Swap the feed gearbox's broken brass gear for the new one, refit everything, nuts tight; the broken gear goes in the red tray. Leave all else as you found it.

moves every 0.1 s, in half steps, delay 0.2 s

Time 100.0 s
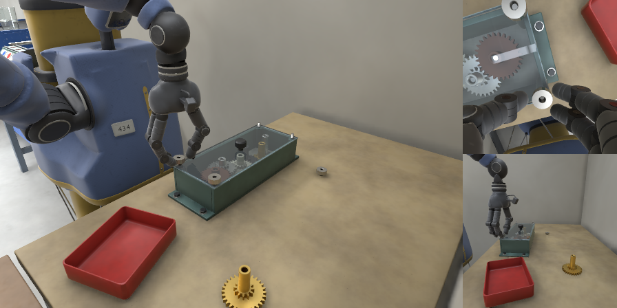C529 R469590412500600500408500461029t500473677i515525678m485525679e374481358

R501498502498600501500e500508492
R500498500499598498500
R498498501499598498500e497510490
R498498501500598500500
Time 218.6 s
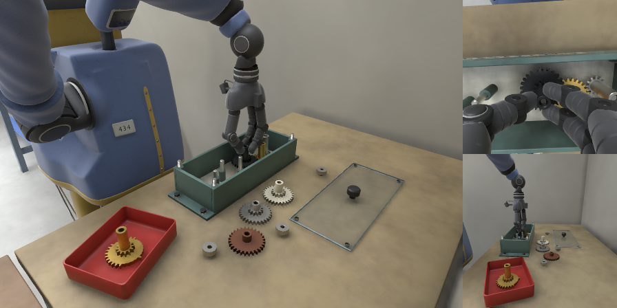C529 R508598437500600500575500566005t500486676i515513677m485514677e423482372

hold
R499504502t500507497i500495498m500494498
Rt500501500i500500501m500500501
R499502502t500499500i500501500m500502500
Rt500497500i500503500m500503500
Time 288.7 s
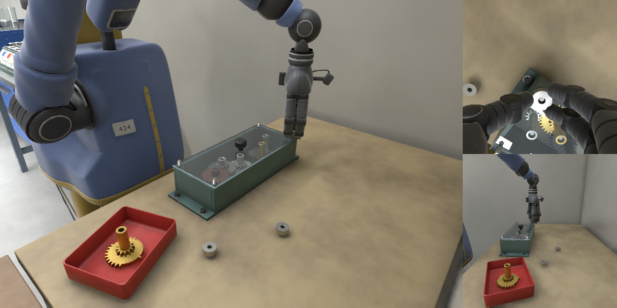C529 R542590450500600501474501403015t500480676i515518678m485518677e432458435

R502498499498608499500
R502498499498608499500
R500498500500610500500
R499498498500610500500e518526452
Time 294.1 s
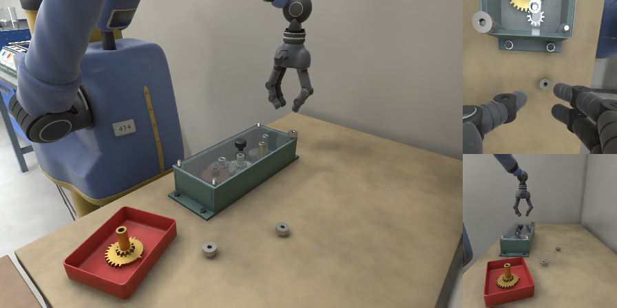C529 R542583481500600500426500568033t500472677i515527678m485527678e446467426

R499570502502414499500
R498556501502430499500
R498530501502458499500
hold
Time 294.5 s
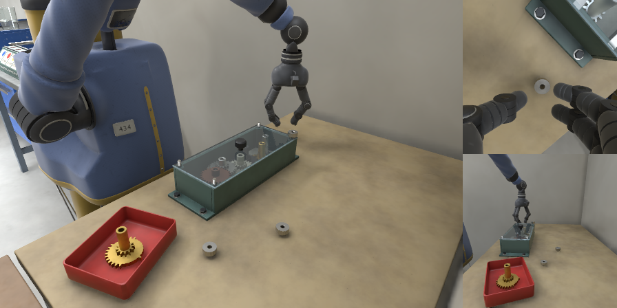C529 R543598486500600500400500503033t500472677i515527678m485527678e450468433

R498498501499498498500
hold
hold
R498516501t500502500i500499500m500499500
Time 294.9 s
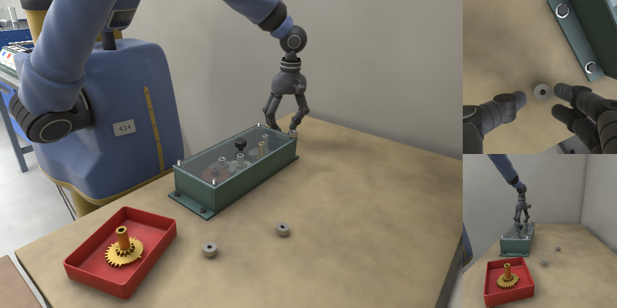C529 R542604485500600500403500478033t500472677i515527678m485527678e450469434

R498534499t500505500i500495500m500495500
R499532498t500506500i500490500m500489500
R498518501t500506500i500495500m500495500
R498506501t500506500i500494500
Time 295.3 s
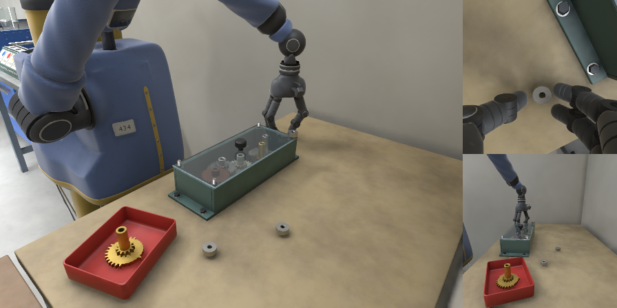C529 R542607485500600500402500478029t500474677i515525678m485525678e452470433

R498502501t500503499i500498499m500498499
R498502501t500506497i500495498m500494498
R499504502t500510496i500491497m500490497
Rt500511496i500491497
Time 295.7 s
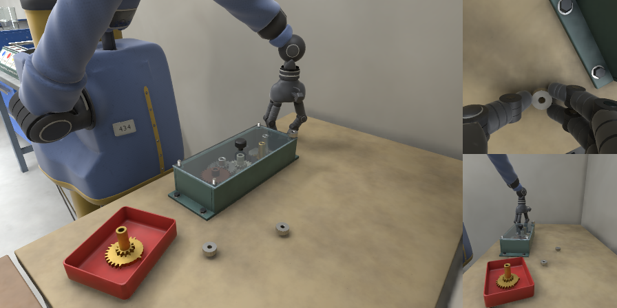C529 R542610485500600500402500478019t500479677i515520679m485520678e453471432

Rt500511496m500491497
hold
hold
R498484501500488500500
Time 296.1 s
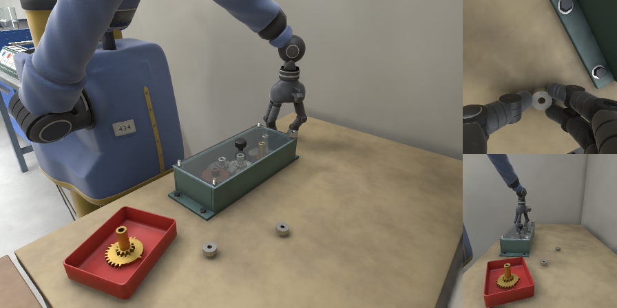C529 R542610485500600500402500478017t500479676i515518678m485518678e454471432

R498466501500472500500e478480518
R498446501500446500500e461466533
R499434502500422500500e453462543
R501428502500410500500e450462548
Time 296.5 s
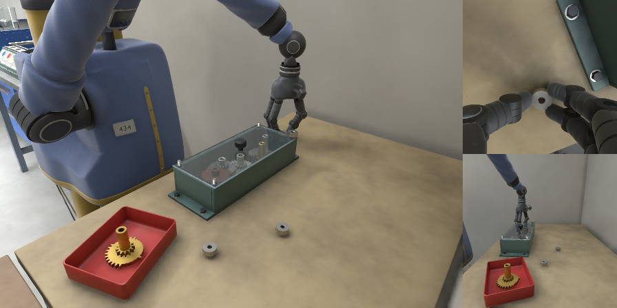C529 R542606485500600500406500465017t500479676i515518678m485518678e451469434

R500428500501408502500e452464547
R495432497501408502500e452466546
R488434493500408500500e447468541
R473444482500408500500e440470532
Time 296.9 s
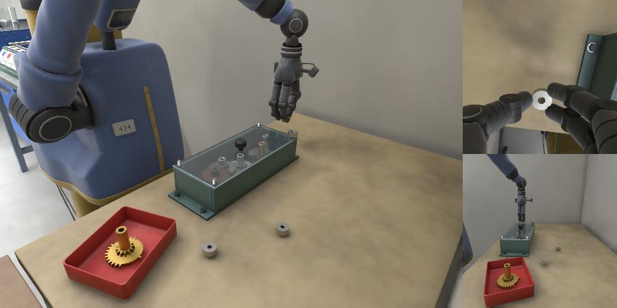C529 R542591485500600500447500415017t500479676i515518678m485518678e441461444

R459456471501408502500e437470527
R450474466501408502500e438472524
R447486462500408500500e440474524
R445494463501408502500e444478525
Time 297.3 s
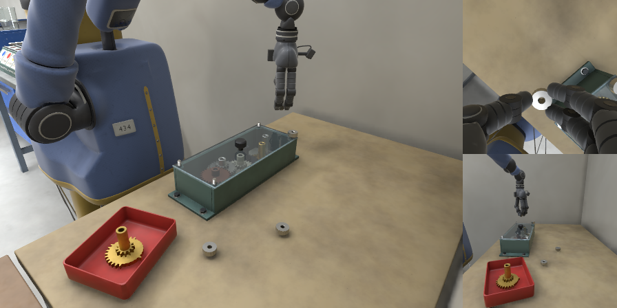C529 R536581480500600500511500401017t500479676i515518678m485518678e428454452

R445498463501408502500e449482519
R447508464501410502500e462486495
R452516467501414502500e473492474
R470526481501430502500e496500460
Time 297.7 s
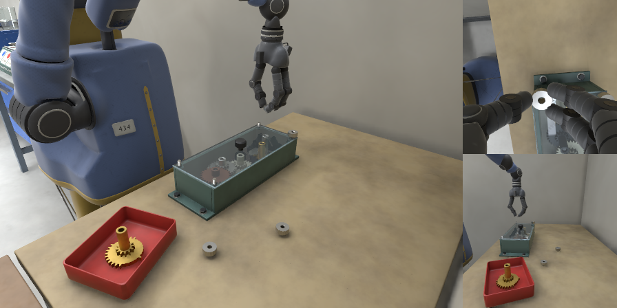C529 R525581472500600500570500429017t500479676i515518678m485518678e415449457

R488530495498450501500e518506456
R499522502498474501500e521506468
hold
hold
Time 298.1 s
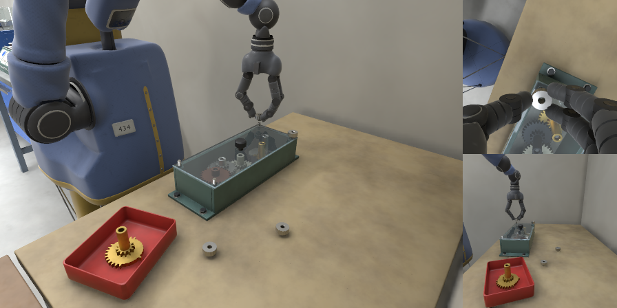C529 R519586468500600501593500464017t500479676i515518678m485518678e413448450

hold
hold
R500500500e506502490
R500502500e509504479
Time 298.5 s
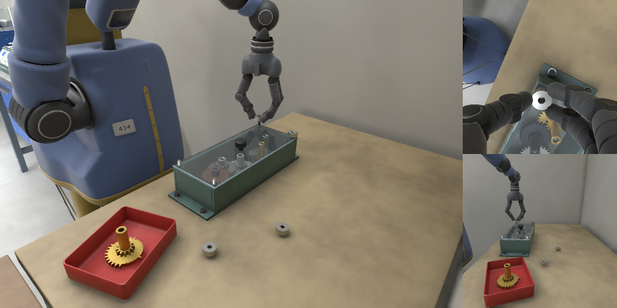C529 R519587469500600500595500468017t500479676i515518678m485518678e414448448

R500506500e512506474
R500508500e512508474
R501510502e514508476
R501512502e516508475
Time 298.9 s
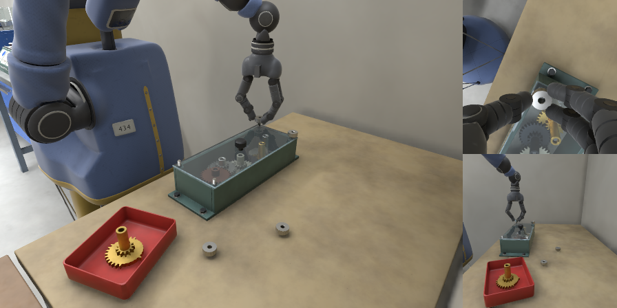C529 R519588468500600500595500468017t500479676i515518678m485518678e415449445

R501494502e500498506
Rm500494498
hold
hold
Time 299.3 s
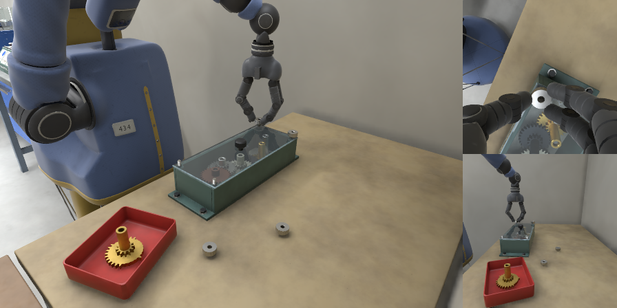C529 R519588468500600500595500468016t500479676i515518678m485516677e416450442

Rt500511496i500491497
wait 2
R499500502t500508497i500493498m500498500e505504488
R499502502t500504499i500496499m500501501e509506477
R499504502e512508474
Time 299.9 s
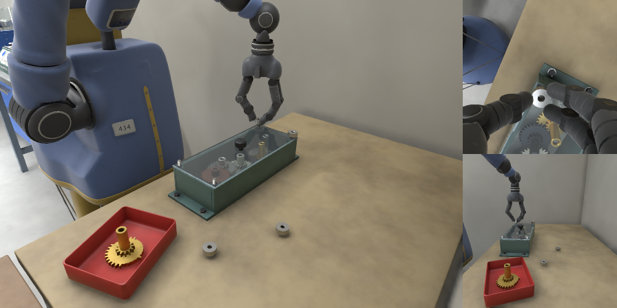C529 R519588468500600500595500468015t500480676i515518678m485516677e416450443

R499508502e512508476
R499498502e500500506
Rt500506498i500495498m500499500
hold
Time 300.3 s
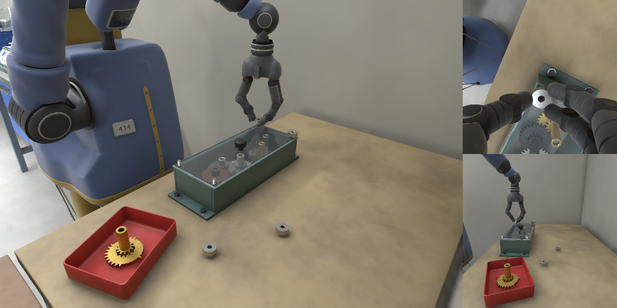C529 R519588468500600500595500468016t500479676i515519678m485517678e417451439

Rt500505498
hold
hold
R501494502e503502489
R501490502e504502483
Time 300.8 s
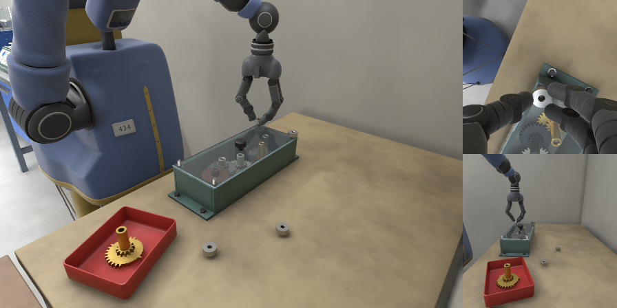C529 R519588468500600500595500468015t500480676i515519678m485517678e416450441

Re502502485
Rt500502500m500497499
Rt500501500i500498500
hold
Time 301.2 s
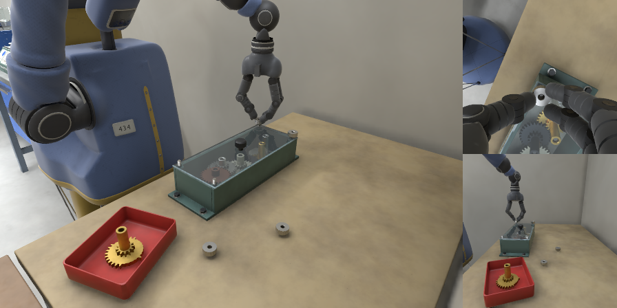C529 R519587468500600500595500468010t500484675i515516677m485516678e416450438

R499498502
Rt500498500i500501500m500502500
Rt500493501i500506500m500507501
Rt500490501i500509500m500511501
Rt500491501i500508501
Rt500495501
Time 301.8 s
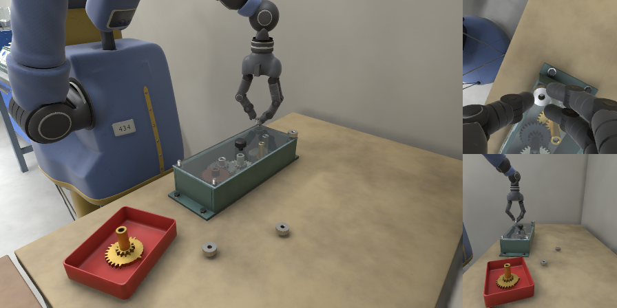C529 R519587468500600500595500468016t500480676i515519677m485518678e416450438

hold
R501504504e510504489
R501510504e515508479
R501512502500498500500e518510475
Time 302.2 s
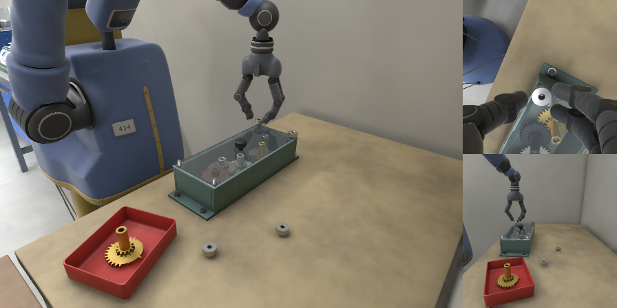C529 R519587468500600500595500468030t500473677i515525678m485525678e416450438

R499512502e516510475
hold
hold
hold
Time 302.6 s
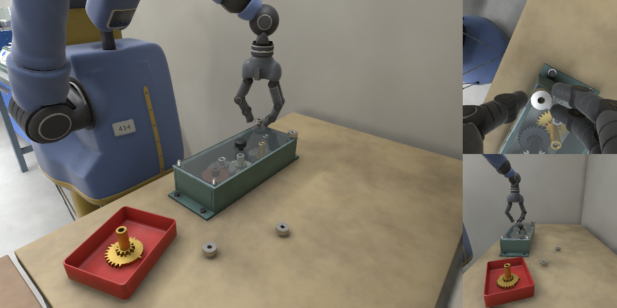C529 R519590468500600500595500468030t500473677i515525678m485525678e419452434

Rt500506500i500495500m500495500
hold
Rt500506500i500494500m500495500
Rt500505500i500494500m500495500
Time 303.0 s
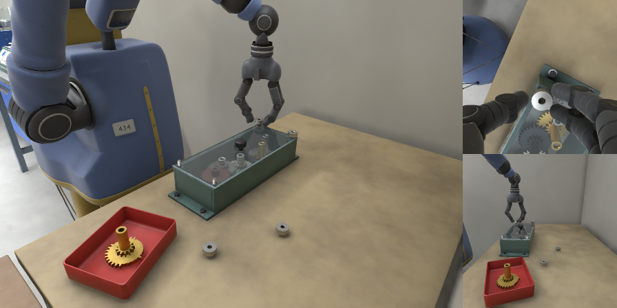C529 R519590469500600500595500468025t500476677i515523678m485523678e419452433

Rt500501500i500499500m500499500
Rt500505498i500496498m500497499
Rt500510496i500493497m500494498
Rt500513495i500490496m500492497
Rt500512495i500491497
R501498502t500512495i500490497m500492497
Rt500510496i500492497m500493498
Rt500508497i500493498m500495498
hold
R501498502500524500500t500509497
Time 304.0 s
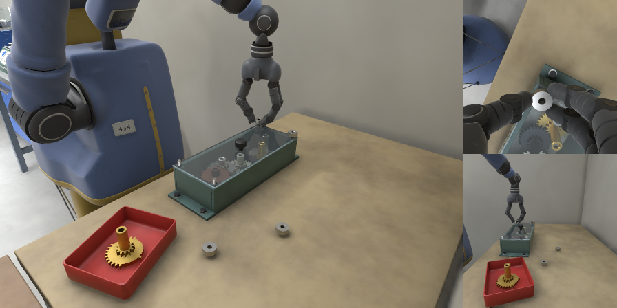C529 R519590469500600500595500468017t500480676i515519678m485519678e419452433

R501498504500566500500
R501498504500596500500
R501498504500606500500t500510496m500494498
R501498504498608501500t500512496i500491497m500493498e520518460
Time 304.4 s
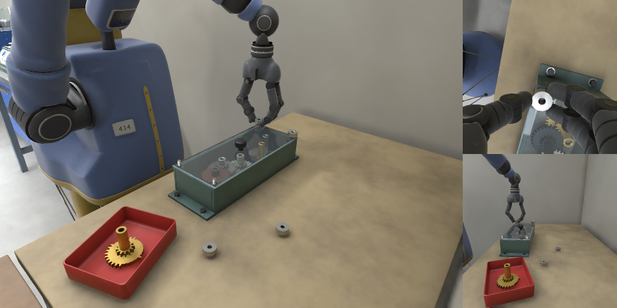C529 R519590469500600500581500441017t500479677i515519678m485519677e420453430

R501498504498608501500m500492498
R503498503498608499500m500493498
R502498501499608498500e522522459
R502498501499608498500
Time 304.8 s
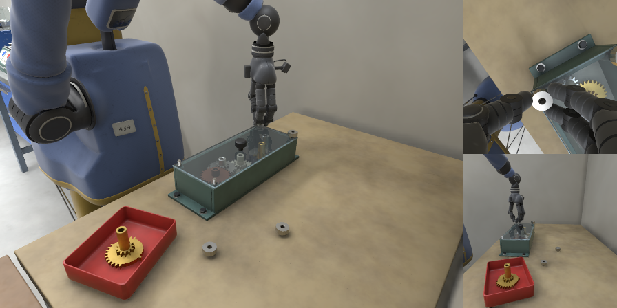C529 R520590469500600500526500403017t500480676i515519678m485519678e424457421

R502498501500608500500
R502498501500606500500e524526465
R502498499498604501500
R500498500498604501500
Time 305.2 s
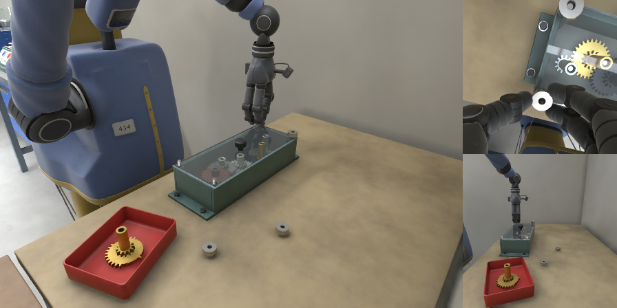C529 R520590469500600501442501419017t500480677i515519678m485519678e429462411

R500498500498604501500e523526467
R500498500500604500500
R500498500498602499500e520524472
R498498499498602501500
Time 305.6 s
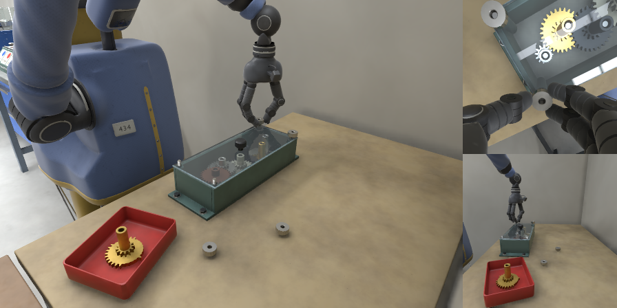C529 R521590469500600500404500471017t500480677i515519678m485519678e433467404

R498498501498602501500e520524474
R498498499500604500500
R496498501500604500500e518524475
R496498501498604501500
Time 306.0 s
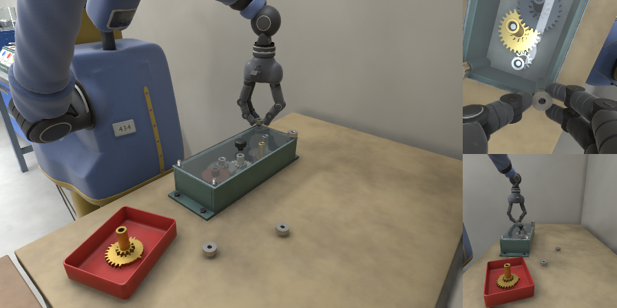C529 R521590468500600500415500552017t500480677i515519678m485518678e437473398

R496498501498602501500
R496498501498602501500e519526478
R496498501500602500500
R495498503498602501500e518524483
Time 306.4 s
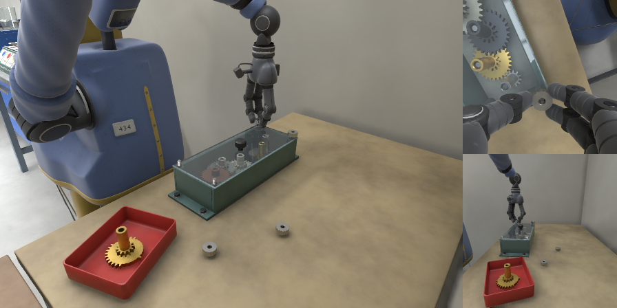C529 R520590468500600500473500596017t500480677i515519678m485519678e441478393

R495500503498604501500
R495498505498602501500e517524485
R497498505500600500500
R498498507499598498500e517522487
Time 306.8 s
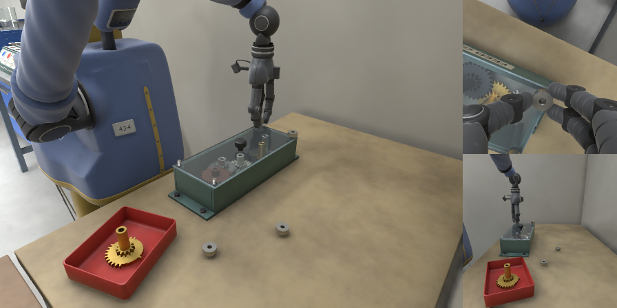C529 R520590467500600500546500589017t500481677i515520678m485519678e445483388

R498500507498598501500
R498498507498590501500t500508497i500492498m500494498e514518492
R499498504500556500500t500503499i500497499m500498499e504506499
R499498504500514500500t500499500i500501500m500501500e486482510
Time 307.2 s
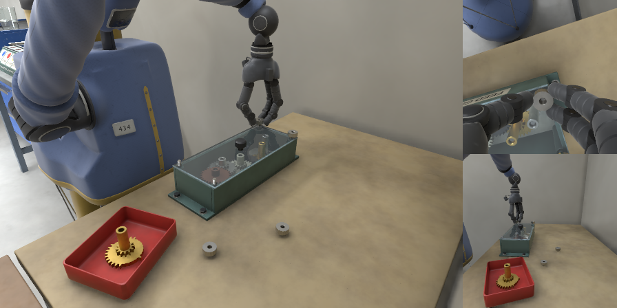C529 R519590468500600500589500545016t500481677i515520678m485519678e448488385

R499498502500468500500t500498500i500502500m500502500e476464521
R501496502500434500500t500497500i500503500m500503500
R501496502500414500500t500496500i500504500m500504500e481476515
R502498501501406502500t500495500i500504500m500505500
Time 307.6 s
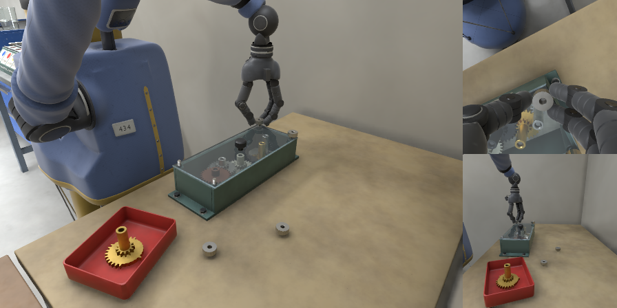C529 R519590468500600500593500537021t500478677i515522679m485521678e446485387

R502498499501404502500m500503500e482476517
R502498501500406500500i500501500
R501498502500408500500
R502498501500408500500e493494506
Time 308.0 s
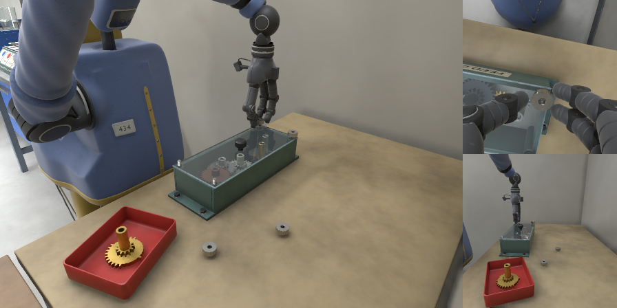C529 R520590468500600500549500587030t500473677i515526679m485526678e443480391

R502498501500404500500
R502498501500402500500
R503496503500400500500e485476522
R503498503500398500500
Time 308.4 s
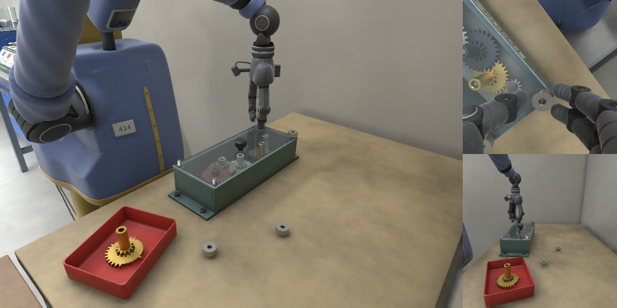C529 R520590467500600500483500599031t500473677i515526679m485526678e440477394

R502498506501396502500e482474527
R501498504501396502500
R502496506500396500500e481474530
R501498504500396500500
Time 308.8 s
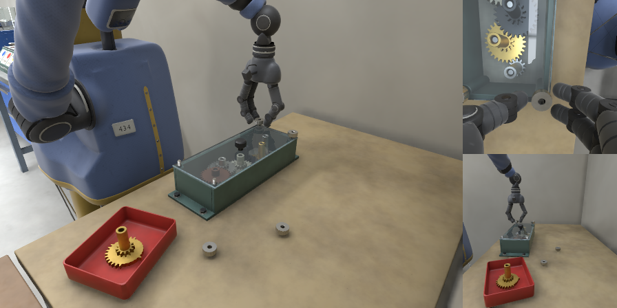C529 R520590468500600500421500561031t500473677i515526679m485526678e437472399

R500498506500396500500e481476530
R500498506502396499500
R499498504502394499500e479476532
R499498502500396500500
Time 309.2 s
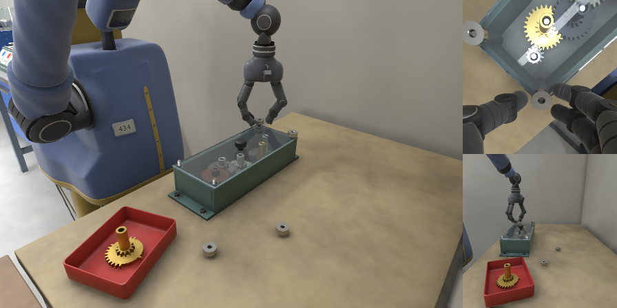C529 R521590469500600500400500490031t500473677i515526679m485526678e433466406

R499498504500396500500
R497498505500396500500e482480536
R497498503500396500500
R497498503500396500500e480480540
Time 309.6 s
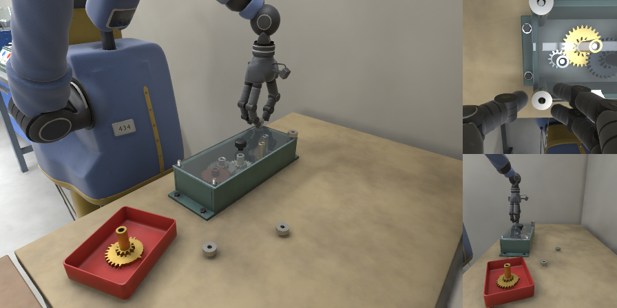C529 R520590469500600500435500424031t500473677i515526679m485526678e428461413

R499498502501394502500
R499498502501396502500
R499498502500396500500e481482540
R498498501500396500500t500506500i500494500m500495500
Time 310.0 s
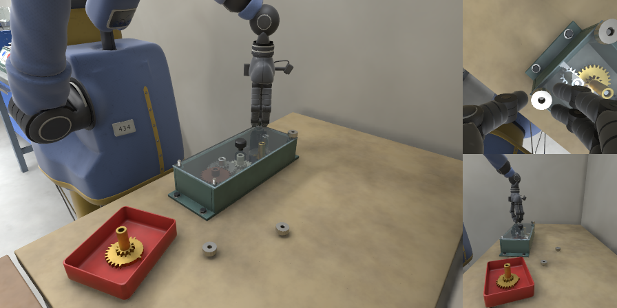C529 R520589469500600500505500400031t500473677i515526679m485526678e424456422

R498500501500396500500e485484545
R498500501501412502500t500506500i500494500m500495500
R499500502500450500500t500502500i500494500m500495500
Rt500500499i500498499m500495500
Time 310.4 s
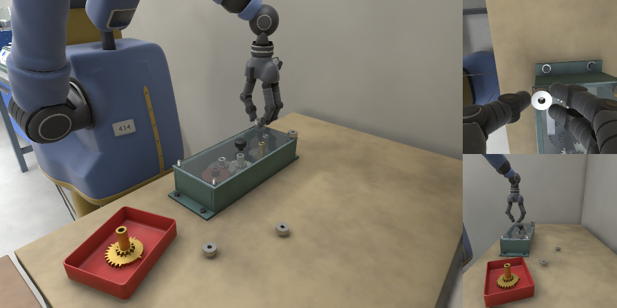C529 R519590469500600500571500430022t500478677i515521679m485522678e420453431

Rt500505498i500496498m500498499
Rt500510497i500493497m500496498
R499498502500516500500t500511497m500496498
R501498504500556500500t500509497i500493497
